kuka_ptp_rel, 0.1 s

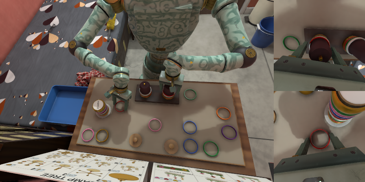R joints 77 41 -86 108 75 -102 -56, 541 -207 25, 38 -16 -91, -39 -92 0, 67. L joints 80 25 -81 112 105 -117 -69, 447 62 74, 9 -2 -100, -19 -98 0, 78. Torso joints 244. Base. Camera 829 23 785, -45 -17 -88, -13 98 -12

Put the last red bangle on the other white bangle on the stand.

R: PTP_REL {A1 0.60, A2 -0.02, A3 0.19, A4 0.32, A5 1.00, A6 -0.76, A7 0.31}
R: GRIP(63.3)
L: PTP_REL {A1 0.90, A2 0.03, A3 0.00, A4 0.34, A5 1.10, A6 -0.33, A7 0.56}
